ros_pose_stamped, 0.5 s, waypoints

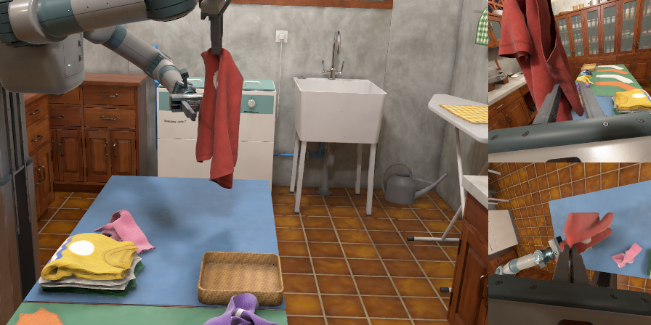R 532 -1 1311, -1 42 -91, -25 -88 -41, 5. L 490 14 1112, 32 -95 -9, -95 -32 0, 40. Base. Camera 614 -1608 1476, 0 96 -30, 100 1 3
right_pose: {position: {x: 0.5316, y: -0.0010, z: 1.3110}, orientation: {x: -0.968, y: 0.125, z: 0.031, w: 0.215}}
right_gripper: {position: 0.0047}
left_pose: {position: {x: 0.4898, y: 0.0143, z: 1.1117}, orientation: {x: 0.598, y: -0.431, z: 0.549, w: 0.395}}
left_gripper: {position: 0.0399}
base: {forward: 0.0000, left: 0.0000, turn_left: 0.000}

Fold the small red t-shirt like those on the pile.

right_pose: {position: {x: 0.5316, y: -0.0011, z: 1.3112}, orientation: {x: -0.968, y: 0.124, z: 0.030, w: 0.215}}
right_gripper: {position: 0.0063}
left_pose: {position: {x: 0.4900, y: 0.0139, z: 1.1119}, orientation: {x: 0.598, y: -0.431, z: 0.549, w: 0.395}}
left_gripper: {position: 0.0169}
base: {forward: -0.0001, left: 0.0001, turn_left: 0.000}
